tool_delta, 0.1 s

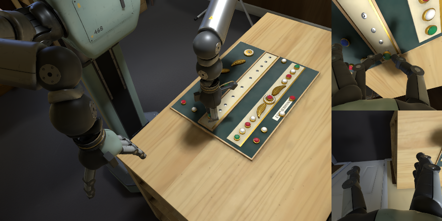R -210 559 270, 0 100 0, 69 0 72, 126, tips 0 -75 145, 23 74 147, 0 74 147, -23 74 147. L 52 762 564, 1 100 1, 21 0 -98, 19, tips 0 20 144, 23 -97 133, 0 -17 146, -23 -97 133. Base. Camera 822, -12 78 61, 99 15 0

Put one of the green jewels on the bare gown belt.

R500500500500500500500 L488502503499500492497t500499499i500499499m500502500r500499499 B500500500
